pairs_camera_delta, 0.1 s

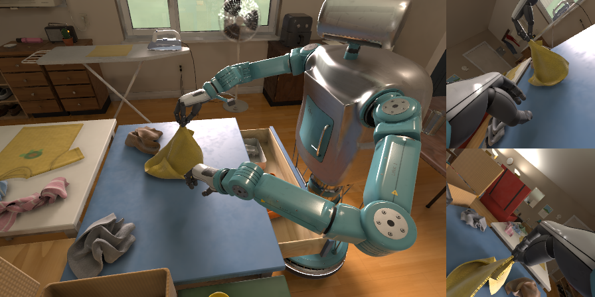R -145 -90 842, -41 81 42, -82 -11 -57, 0, tips 13 41 125, 21 45 124, 5 48 125. L -72 122 721, -28 61 74, 77 61 -21, 26, tips 15 -26 125, 21 -67 125, 4 -68 125. Base. Camera 785, 1 -78 -63

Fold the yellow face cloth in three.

R: position x=+8 y=-31 z=-26 rotation rx=-1.7 ry=-2.3 rz=+2.8 thumb thumb_x=+7 thumb_y=+41 thumb_z=-24 index index_x=-4 index_y=-24 index_z=-15 middle middle_x=+0 middle_y=-14 middle_z=-9 | L: position x=+8 y=-2 z=-11 rotation rx=+2.1 ry=+1.0 rz=+4.3 grip=+1 thumb thumb_x=+0 thumb_y=+1 thumb_z=+0 index index_x=+0 index_y=+0 index_z=+0 middle middle_x=+0 middle_y=+0 middle_z=+0 | base forward=+0 left=+0 turn_left=+0.0
